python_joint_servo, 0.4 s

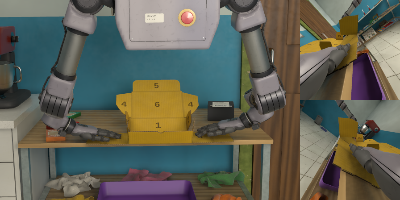R joints 6 20 78 77 -78 -92, 431 -242 784, 12 32 -94, 19 92 34, 24, tips 56 104 74, 30 137 103, 5 148 108, -20 144 98, -44 122 85. L joints 5 20 77 77 -76 -93, 425 249 771, 13 -30 -94, -21 92 -33, 33, tips 55 -104 74, 31 -147 92, 5 -158 96, -20 -147 95, -44 -122 85. Torso joints 538. Base. Camera -1346 89 1309, 98 -3 -18, -3 -100 -1
right.servo_j([0.107, 0.343, 1.358, 1.343, -1.366, -1.609])
right.gripper.move(0.024)
right.move_thumb(0.056, 0.104, 0.074)
right.move_index(0.030, 0.137, 0.103)
right.move_middle(0.005, 0.148, 0.108)
right.move_ring(-0.020, 0.144, 0.098)
right.move_little(-0.044, 0.122, 0.085)
left.servo_j([0.090, 0.349, 1.341, 1.341, -1.331, -1.626])
left.gripper.move(0.033)
left.move_thumb(0.055, -0.104, 0.074)
left.move_index(0.031, -0.147, 0.092)
left.move_middle(0.005, -0.158, 0.096)
left.move_ring(-0.020, -0.147, 0.095)
left.move_little(-0.044, -0.122, 0.085)
torso.move(0.538)
base.move(0.000, 0.000, 0.000)

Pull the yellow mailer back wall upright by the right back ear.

right.servo_j([0.045, 0.431, 1.548, 1.449, -1.342, -1.431])
right.gripper.move(0.022)
right.move_index(0.030, 0.136, 0.105)
right.move_middle(0.005, 0.150, 0.105)
right.move_ring(-0.019, 0.144, 0.098)
right.move_little(-0.045, 0.122, 0.085)
left.servo_j([0.087, 0.341, 1.332, 1.305, -1.322, -1.628])
left.gripper.move(0.018)
left.move_thumb(0.054, -0.104, 0.074)
left.move_index(0.030, -0.140, 0.100)
left.move_middle(0.005, -0.152, 0.103)
left.move_ring(-0.020, -0.144, 0.098)
